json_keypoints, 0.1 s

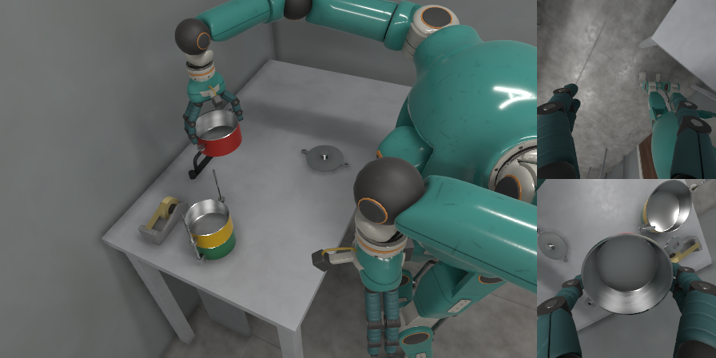R 550 -176 285, -1 -1 -100, 88 47 -1, 110, tips 0 -64 147, 12 64 148, -12 63 148. L 286 334 339, 0 0 -100, 0 -100 0, 126, tips 0 75 145, 12 -74 147, -12 -74 147. Base. Camera 393 614 903, 4 -69 -72, -99 4 -10
{"right": {"points": [551.0, -175.0, 405.3, 492.2, -206.5, 286.2, 607.3, -145.8, 284.4], "thumb": [0.0, -63.7, 146.5], "index": [11.5, 63.8, 147.9], "middle": [-11.5, 63.4, 147.8]}, "left": {"points": [285.8, 333.6, 459.3, 285.6, 260.7, 339.2, 285.5, 406.8, 339.4], "thumb": [0.0, 75.2, 145.4], "index": [11.5, -74.1, 146.5], "middle": [-11.5, -74.1, 146.5]}, "base": [0.0, 0.0, 0.000]}

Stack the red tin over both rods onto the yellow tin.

{"right": {"points": [570.6, -123.5, 414.3, 519.2, -151.4, 294.6, 621.1, -96.6, 294.0], "thumb": [0.0, -48.2, 149.3], "index": [11.5, 51.5, 149.8], "middle": [-11.5, 51.0, 149.7]}, "left": {"points": [285.9, 333.7, 459.8, 285.9, 260.6, 339.8, 285.9, 406.7, 339.8]}, "base": [-0.2, -0.1, 0.000]}
